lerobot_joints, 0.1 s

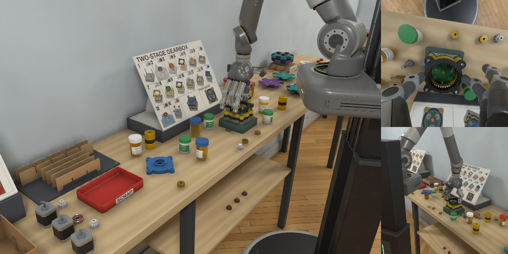R joints 28 32 -15 131 22 24 -137, 350 -251 110, 0 3 -100, 44 90 3, 85, tips 0 -58 176, 30 95 176, 0 51 178, -30 95 176. Torso joints 893. Base. Camera 363 1117 647, 13 -89 -44, -99 -15 1
{"j1.pos": 27.8, "j2.pos": 32.1, "j3.pos": -15.3, "j4.pos": 131.5, "j5.pos": 21.7, "j6.pos": 23.9, "j7.pos": -137.3, "grip.pos": 56, "thumb_x.pos": 0.0, "thumb_y.pos": -57.5, "thumb_z.pos": 175.9, "index_x.pos": 30.3, "index_y.pos": 94.7, "index_z.pos": 176.1, "middle_x.pos": 0.0, "middle_y.pos": 50.7, "middle_z.pos": 178.1, "ring_x.pos": -30.3, "ring_y.pos": 94.5, "ring_z.pos": 176.2, "t1.pos": 893.1, "forward.pos": 0.0, "left.pos": 0.0, "turn_left.pos": 0.0}

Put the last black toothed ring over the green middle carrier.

{"j1.pos": 28.5, "j2.pos": 32.8, "j3.pos": -14.5, "j4.pos": 131.5, "j5.pos": 22.4, "j6.pos": 22.9, "j7.pos": -137.5, "grip.pos": 46, "thumb_x.pos": 0.0, "thumb_y.pos": -40.4, "thumb_z.pos": 175.0, "index_x.pos": 30.3, "index_y.pos": 94.4, "index_z.pos": 176.3, "middle_x.pos": 0.0, "middle_y.pos": 26.1, "middle_z.pos": 174.8, "ring_x.pos": -30.3, "ring_y.pos": 94.2, "ring_z.pos": 176.3, "t1.pos": 893.1, "forward.pos": 0.0, "left.pos": 0.0, "turn_left.pos": 0.0}
